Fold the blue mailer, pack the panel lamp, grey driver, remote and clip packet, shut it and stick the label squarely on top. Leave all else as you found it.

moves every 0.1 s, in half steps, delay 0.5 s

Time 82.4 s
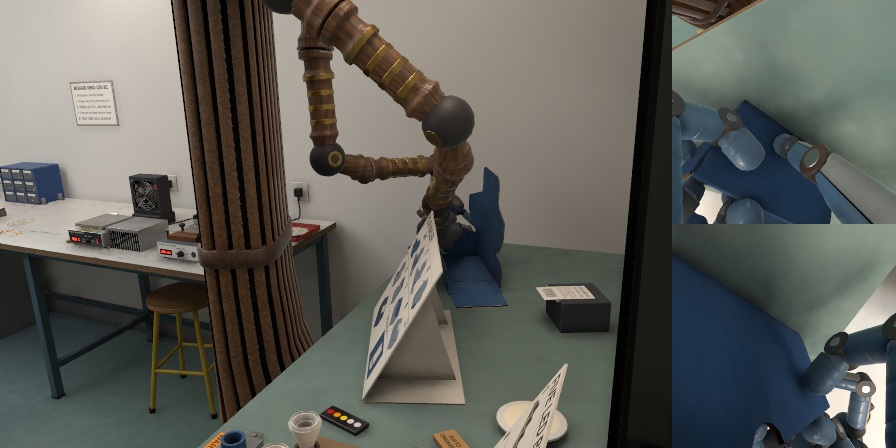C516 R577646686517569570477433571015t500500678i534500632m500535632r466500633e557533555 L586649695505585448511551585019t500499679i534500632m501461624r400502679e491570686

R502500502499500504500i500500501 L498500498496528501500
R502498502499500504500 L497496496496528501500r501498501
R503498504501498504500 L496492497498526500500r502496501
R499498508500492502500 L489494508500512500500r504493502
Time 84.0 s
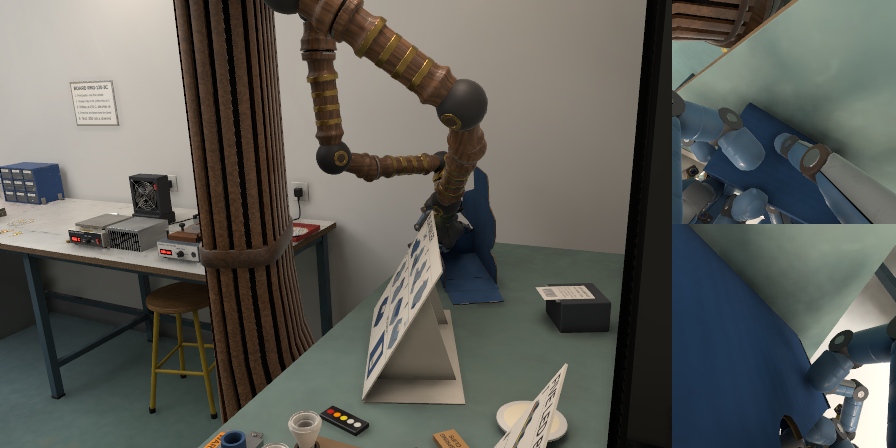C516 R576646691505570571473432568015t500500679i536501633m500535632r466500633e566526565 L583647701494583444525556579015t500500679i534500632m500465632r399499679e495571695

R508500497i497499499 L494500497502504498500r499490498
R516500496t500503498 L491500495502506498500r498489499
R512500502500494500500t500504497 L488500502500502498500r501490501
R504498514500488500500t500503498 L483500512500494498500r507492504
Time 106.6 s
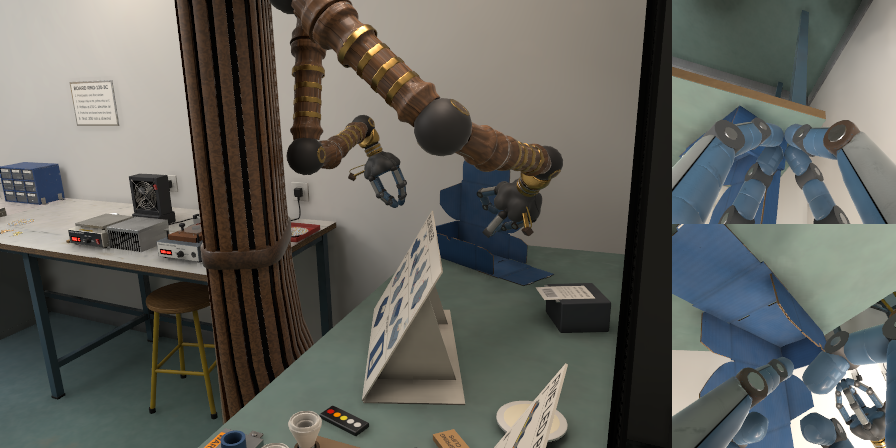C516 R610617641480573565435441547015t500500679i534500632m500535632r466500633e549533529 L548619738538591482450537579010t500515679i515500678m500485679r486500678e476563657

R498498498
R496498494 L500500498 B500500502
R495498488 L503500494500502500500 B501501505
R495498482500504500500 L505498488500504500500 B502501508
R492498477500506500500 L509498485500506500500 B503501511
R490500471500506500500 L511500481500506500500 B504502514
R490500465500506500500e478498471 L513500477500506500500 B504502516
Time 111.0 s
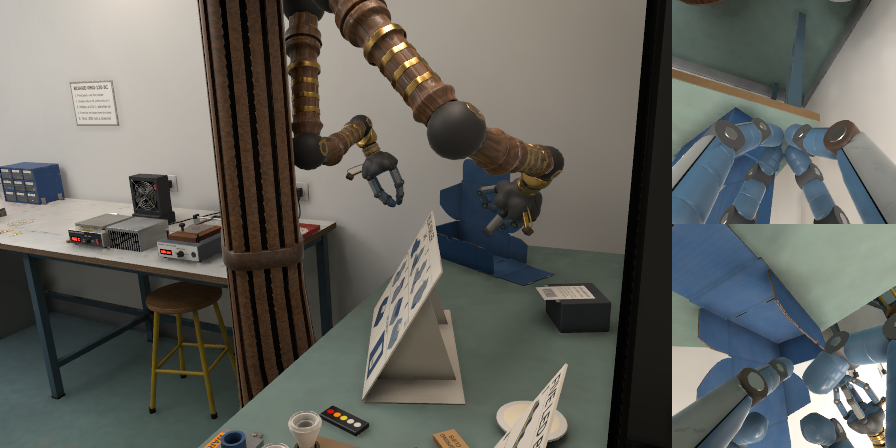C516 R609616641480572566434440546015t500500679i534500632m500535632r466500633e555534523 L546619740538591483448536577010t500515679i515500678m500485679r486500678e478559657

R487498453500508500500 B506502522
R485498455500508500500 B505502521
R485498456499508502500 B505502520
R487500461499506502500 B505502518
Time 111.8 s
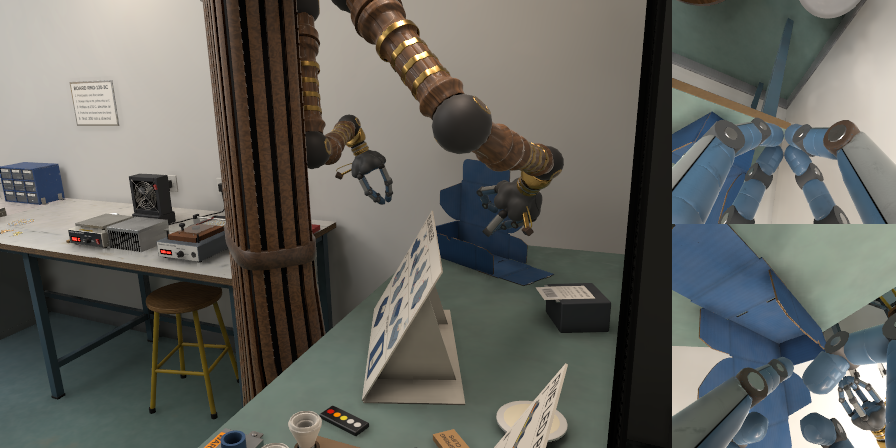C516 R609616641480572566434440546015t500500679i534500632m500535632r466500633e557531522 L538619752540591488438536570010t500515679i515500678m500485679r486500678e480559661

R496498494500502500500 B501501503
hold
hold
L500500494
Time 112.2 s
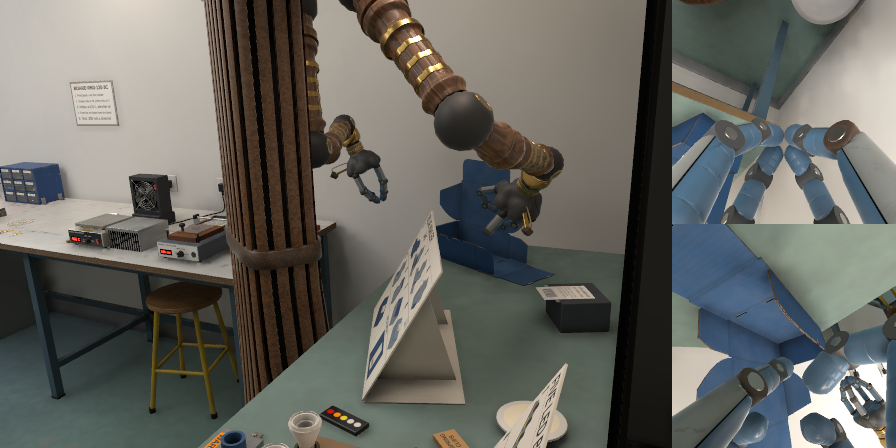C516 R609616641480572566434440545015t500500679i534500632m500535632r466500633e558529522 L534619757541591490435536567010t500515679i515500678m500485679r486500678e481559663

L518500462498502499500
L536500426496506499500e508470443
L545500408496506499500e520458429
L549500407496504500500e529452428
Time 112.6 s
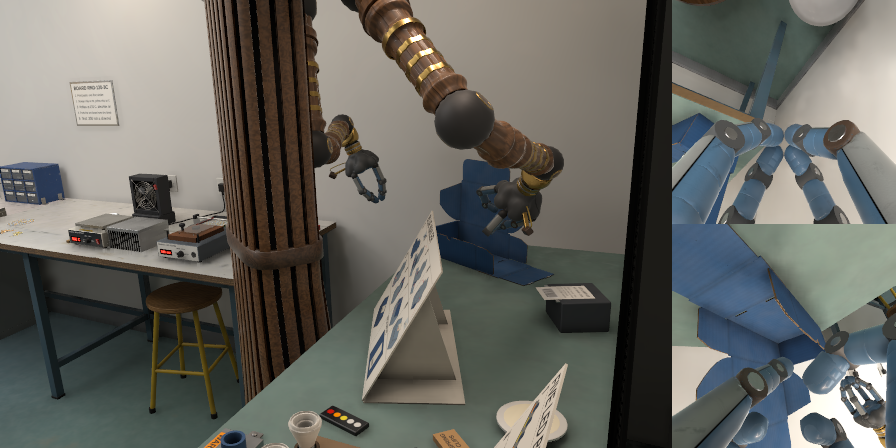C516 R609616641480572566434440545015t500500679i534500632m500535632r466500633e558529522 L533619758541591491434536566010t500515679i515500678m500485679r486500678e481559663

L552500411495502502500e531450435
L553500415494502504500e525450439
L553502415496502505500e523450443
L553502415496500505500e518452447
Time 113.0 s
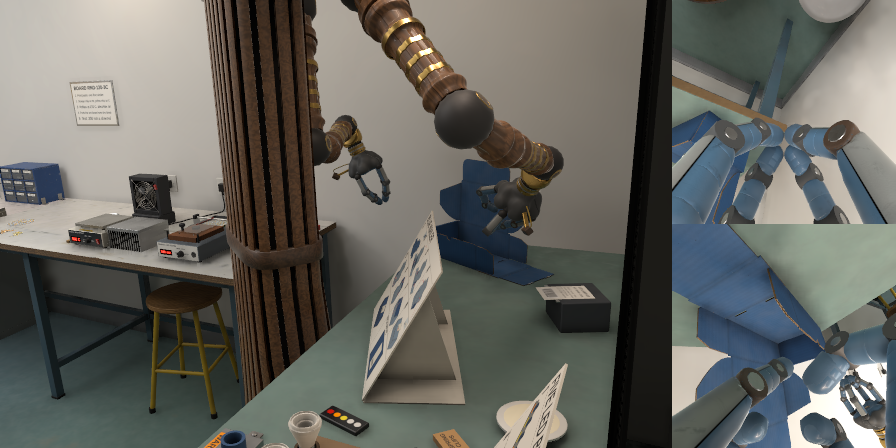C516 R609616641479572566434440545015t500500679i534500632m500535632r466500633e558529522 L537619749541591489436537567010t500515679i515500678m500485679r486500678e481556657

L557500415495496507500e513454454
L559500417494492511500e515454459
L557502432495484513500e521460467
L555502450496474516500e524466475
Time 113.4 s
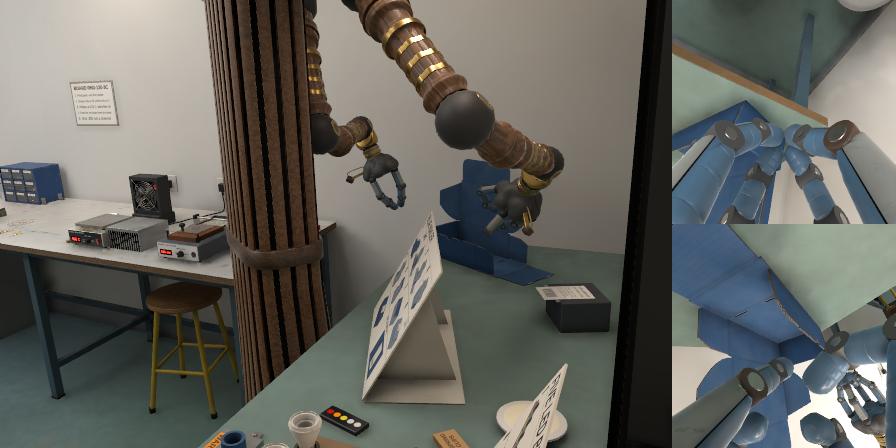C516 R609616641479572566435440545015t500500679i534500632m500535632r466500633e558529522 L547619731539591485436538567010t500515679i515500678m500485679r486500678e487545642

L553502462498470516500e521476484
L549502471500468517500e516486491
L548504475502468518500e516494497
L548506479504470518500e519500505
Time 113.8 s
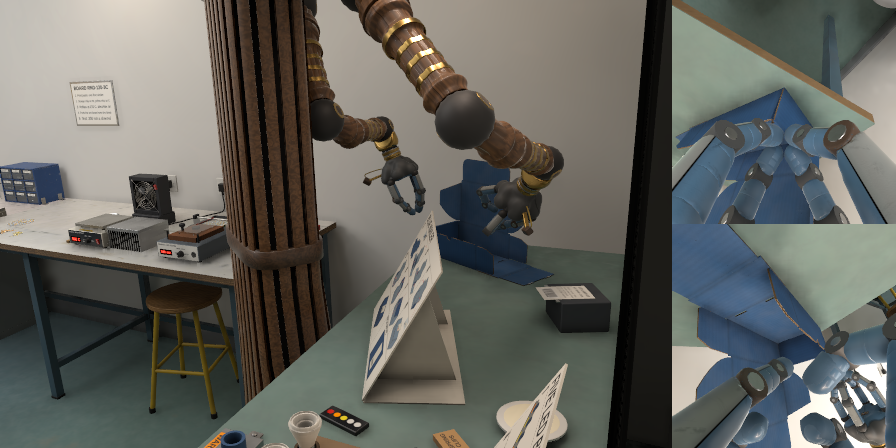C516 R609616641479572566434440545015t500500679i534500632m500535632r466500633e558529522 L561620710533593482432537564010t500515679i515500678m500485679r486500678e491535632

L551512485508472518500e527506514
L554520492510474519500e530516524
L554536499513478518500e531528537
L545552504512482515500
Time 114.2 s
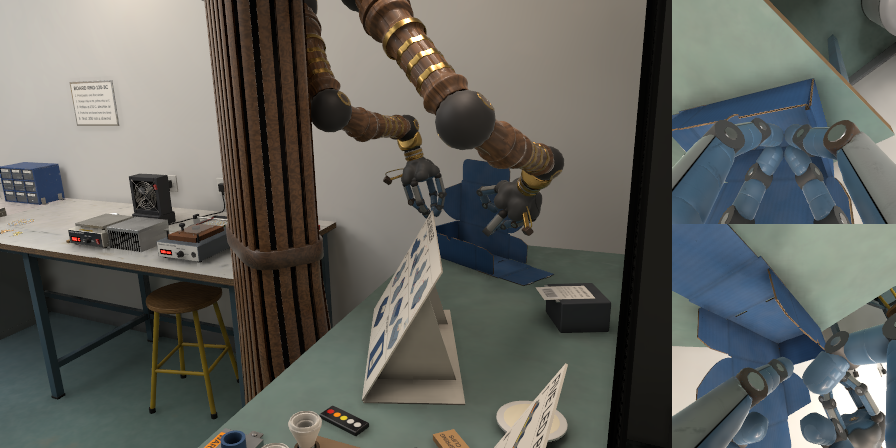C516 R609616641479572566434440545015t500500679i534500632m500535632r466500633e558529522 L573621701524596487416527547010t500515679i515500678m500485679r486500678e496530628

L526556503506490507500
L510552502
L499550502
R497500501 L497550503
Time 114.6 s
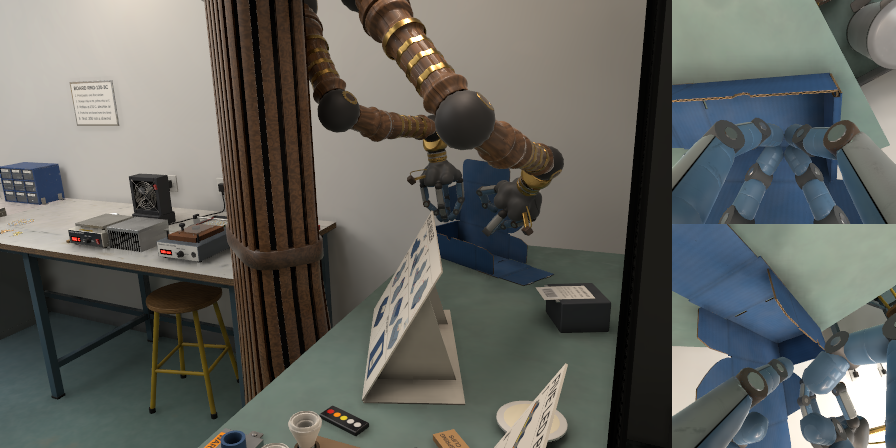C516 R609616641480572566434440545015t500500679i534500632m500535632r466500633e558529522 L585624697511599497405512528010t500515679i515500678m500485679r486500678e501532631

R512514509504496501500 L497550503
R525530518507490505500 L497548503e506512517
R532536523507488505500 L495528509
R532536523505490504500 L489508519
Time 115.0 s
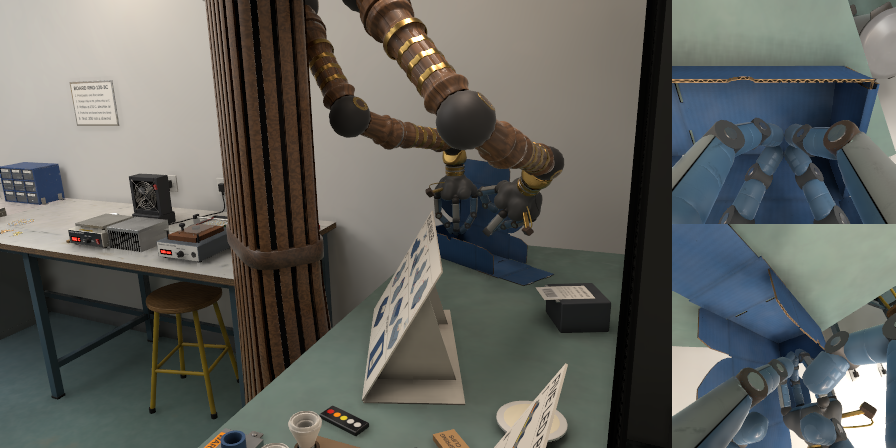C516 R609616641479572566435440546015t500500679i534500632m500535632r466500633e558529522 L592636698504600503402503521010t500515679i515500678m500485679r486500678e507536638

R530532522506490502500 L483498523
R530530524504490501500 L482498521
R532530523502490501500 L482498521
R534532523502490501500 L483498522
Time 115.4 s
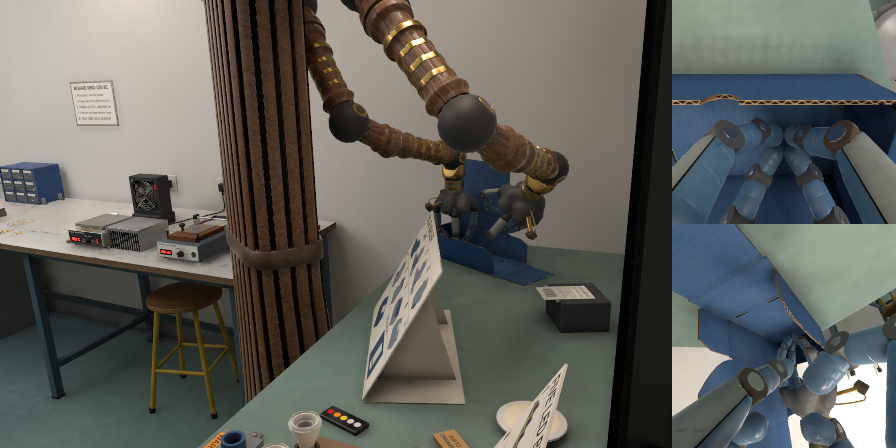C516 R611618642477571567434438543015t500500679i534500632m500535632r466500633e561532527 L591646698504600503402504521010t500515679i515500678m500485679r486500678e507540642

R533532525503492499500e547508558 L485498522
R533530527501492498500 L487500519r499500501
R533528525501492498500 L495500502496500499500
R531528526499492497500 L507498486491500497500r499500501
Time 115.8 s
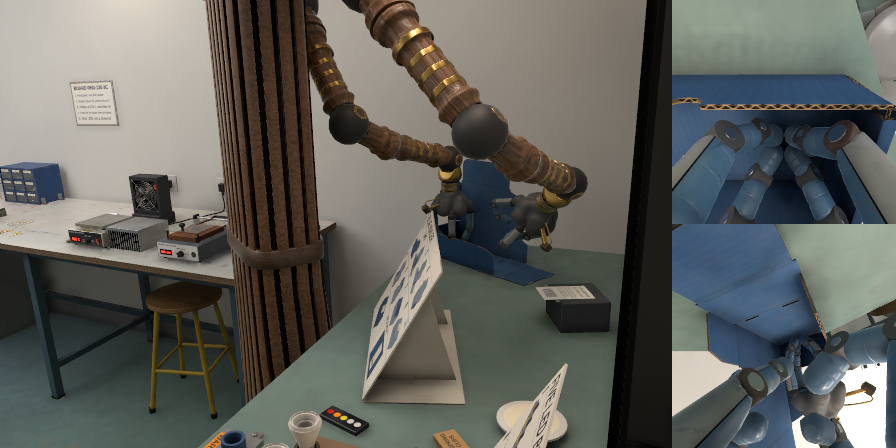C516 R619627648468566568433434533015t500500679i534500632m500535632r466500633e570537538 L589648703505600503402504521010t500515679i515500678m500485679r486500678e506541644

R530526528499494497500 L512498479485500494500
R531524533500494496500 L512498479479502492500r501500500e524494505
R530522535500492496500 L511500483476502489500r501500499
R529518536498492495500 L509498488474500488500
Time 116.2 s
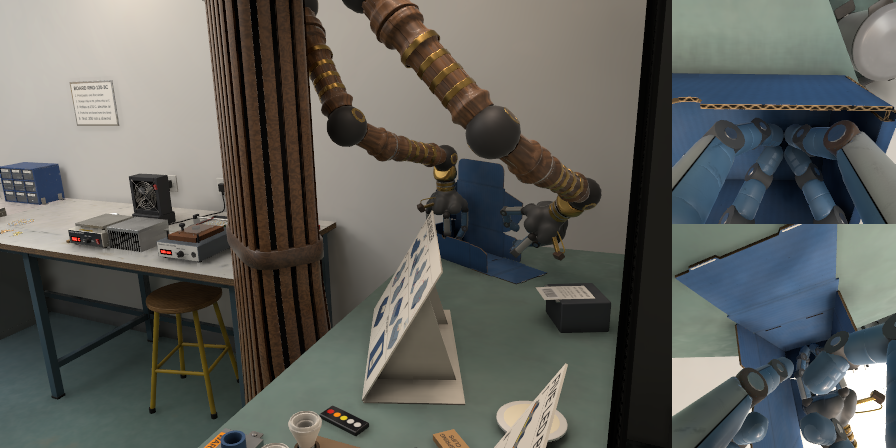C516 R627634653462565567431433526015t500500679i534500632m500535632r466500633e580539551 L586648707505600503402504521010t500515679i515500678m500485679r485500679e505543645

R528514540498492495500 L505498491473500488500
R523510541499492497500 L502498494475500487500
R513504528 L499498497485500490500
hold
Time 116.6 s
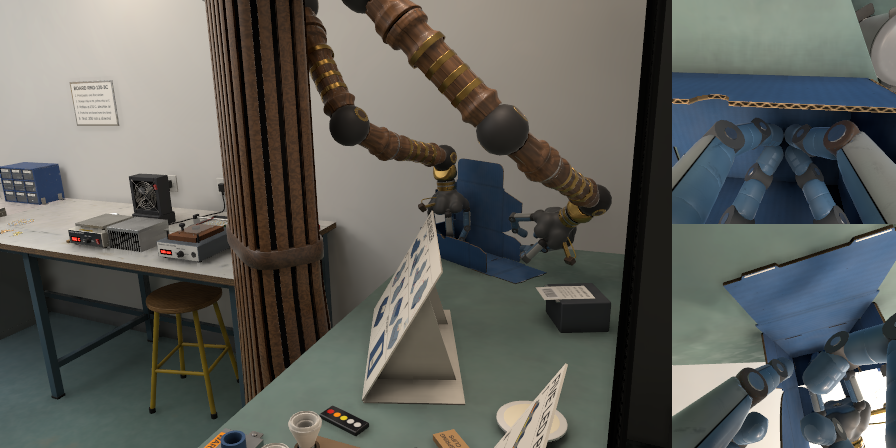C516 R634640658459564565429433522015t500500679i534500632m500535632r466500633e588540566 L588648703508600495403509521010t500515679i515500678m500485679r484500680e508542645

hold
hold
hold
hold
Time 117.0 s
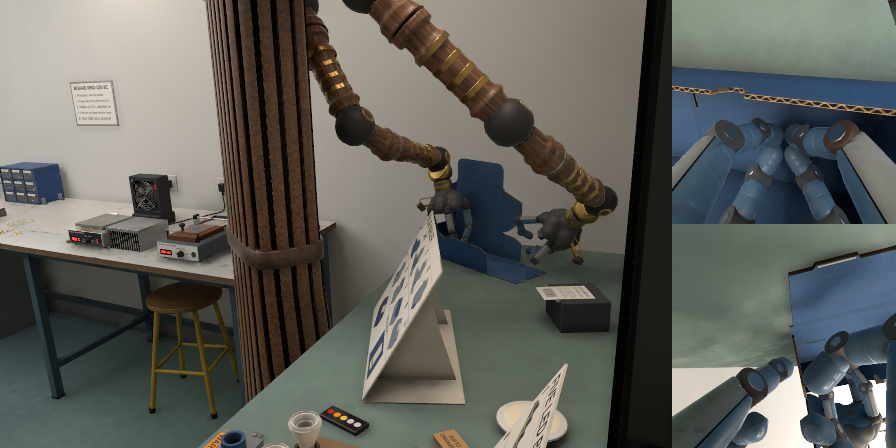C516 R641645667456566561426434517015t500500679i534500632m500535632r466500633e597538584 L591648699517595474404522518010t500515679i515500678m500485679r486500679e511543648

R496498505 L498500506
R494498504 L498500506
R495496502 L497500503
hold
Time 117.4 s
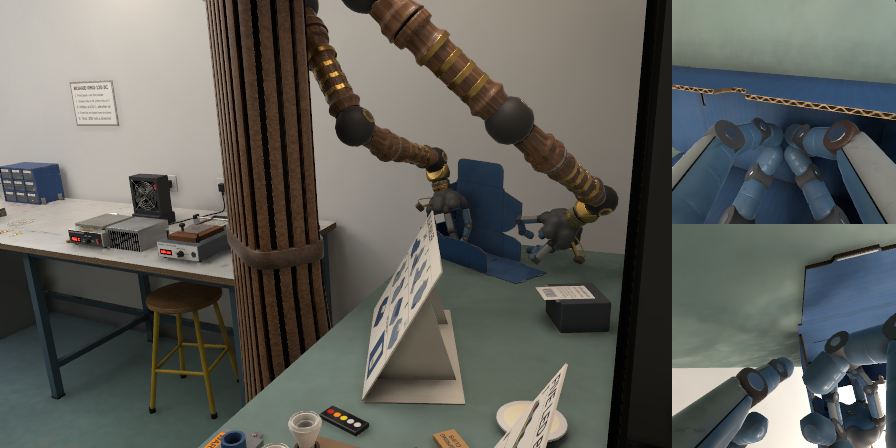C516 R642645668456566561426435517015t500500679i534500632m500535632r466500633e597537586 L591648699519594472405524517010t500515679i515500678m500485679r486500679e511543648

hold
hold
L500504496
R495498502 L501510492
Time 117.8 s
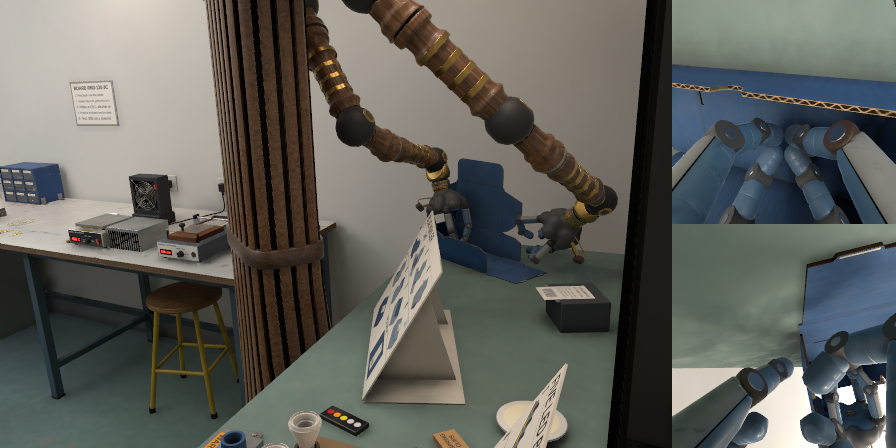C516 R642645669456566561426435517015t500500679i534500632m500535632r466500633e597538586 L591648700519594472405524517010t500515679i515500678m500485679r486500679e511543649

R488500510 L500514496500502500500
R480500518e499500502 L498514499
R477500521e498502499 L497516501e509502510
R478500519500504500500e491506495 L498518499t500504501e511502510
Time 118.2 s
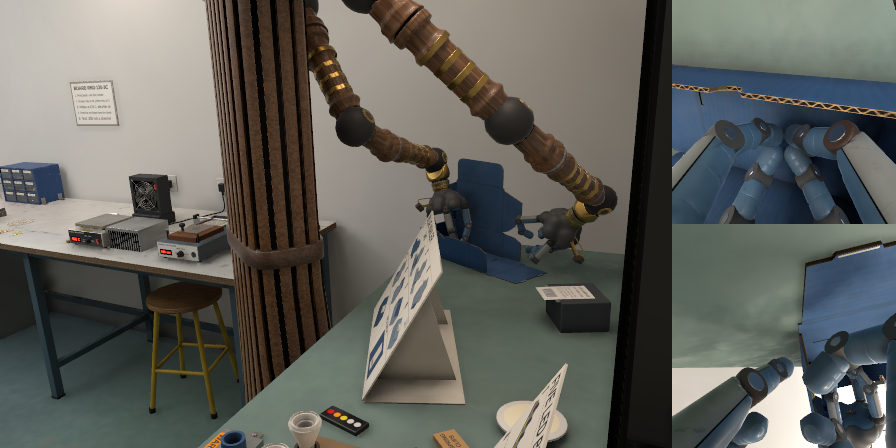C516 R641645669456566561426435517015t500500679i534500632m500535632r466500633e597538586 L591648700519594472405524517010t500515679i515500678m500485679r486500679e511543649

R476496502502516507500e477516470 L500518500t500508503r497502502
R475490486504526512500e460522440 Lt500512506r495504504
R475490480506532513500 Lt500515508r494505504
R474494484506532513500 Lt500517509r493506504
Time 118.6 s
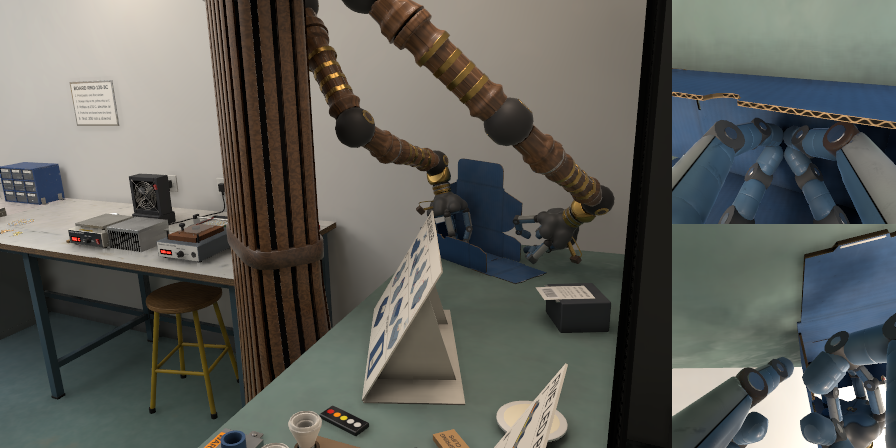C516 R640645671456566561426435517015t500500679i534500632m500535632r466500633e597538585 L591651699518594472405524518008t500513678i515500678m500485679r486500678e511544650

R475494487504532512500 Lt500518509r490507505
R474494490502534511500t500501499
R475494493500534511500t500502499e437522447 L498518499498500499500
R474494497498534510500e443516453
